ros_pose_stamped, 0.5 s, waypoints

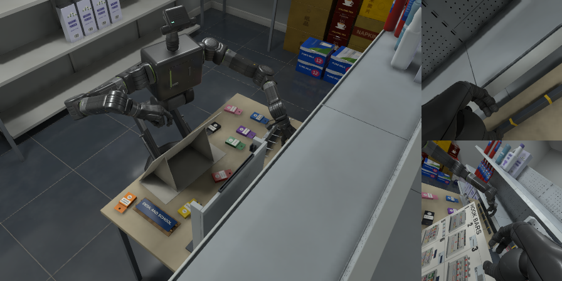R 410 -314 343, 5 23 -97, 39 89 23, 26, tips 15 40 124, 21 83 126, 1 78 123, -9 33 67, -19 34 61. L 680 228 66, 0 0 -100, -97 -23 0, 26, tips 15 -26 124, 24 -67 126, 6 -67 125, -10 -40 66, -21 -39 59. Base. Camera 1338 -761 1279, -56 42 -71, 61 80 0
right_pose: {position: {x: 0.4104, y: -0.3139, z: 0.3432}, orientation: {x: -0.199, y: -0.973, z: -0.119, w: 0.000}}
right_gripper: {position: 0.0255}
right_thumb: {thumb_x: 0.0149, thumb_y: 0.0396, thumb_z: 0.1242}
right_index: {index_x: 0.0208, index_y: 0.0826, index_z: 0.1256}
right_middle: {middle_x: 0.0006, middle_y: 0.0776, middle_z: 0.1229}
right_ring: {ring_x: -0.0087, ring_y: 0.0326, ring_z: 0.0672}
right_little: {little_x: -0.0193, little_y: 0.0342, little_z: 0.0606}
left_pose: {position: {x: 0.6800, y: 0.2278, z: 0.0660}, orientation: {x: -0.786, y: 0.619, z: 0.000, w: 0.001}}
left_gripper: {position: 0.0260}
left_thumb: {thumb_x: 0.0151, thumb_y: -0.0264, thumb_z: 0.1239}
left_index: {index_x: 0.0238, index_y: -0.0674, index_z: 0.1256}
left_middle: {middle_x: 0.0060, middle_y: -0.0673, middle_z: 0.1249}
left_ring: {ring_x: -0.0100, ring_y: -0.0398, ring_z: 0.0663}
left_little: {little_x: -0.0213, little_y: -0.0394, little_z: 0.0591}
base: {forward: 0.0000, left: 0.0000, turn_left: 0.000}

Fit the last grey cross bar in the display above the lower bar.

right_pose: {position: {x: 0.4105, y: -0.3130, z: 0.3429}, orientation: {x: -0.199, y: -0.973, z: -0.119, w: 0.000}}
right_gripper: {position: 0.0257}
right_thumb: {thumb_x: 0.0147, thumb_y: 0.0396, thumb_z: 0.1242}
right_middle: {middle_x: 0.0000, middle_y: 0.0779, middle_z: 0.1228}
right_ring: {ring_x: -0.0089, ring_y: 0.0323, ring_z: 0.0679}
right_little: {little_x: -0.0186, little_y: 0.0343, little_z: 0.0604}
left_pose: {position: {x: 0.6788, y: 0.2315, z: 0.0194}, orientation: {x: -0.788, y: 0.615, z: 0.000, w: 0.001}}
left_gripper: {position: 0.0262}
left_thumb: {thumb_x: 0.0152, thumb_y: -0.0262, thumb_z: 0.1240}
left_index: {index_x: 0.0238, index_y: -0.0672, index_z: 0.1249}
left_middle: {middle_x: 0.0060, middle_y: -0.0675, middle_z: 0.1249}
left_ring: {ring_x: -0.0101, ring_y: -0.0399, ring_z: 0.0659}
left_little: {little_x: -0.0207, little_y: -0.0395, little_z: 0.0598}
base: {forward: 0.0001, left: 0.0000, turn_left: 0.000}
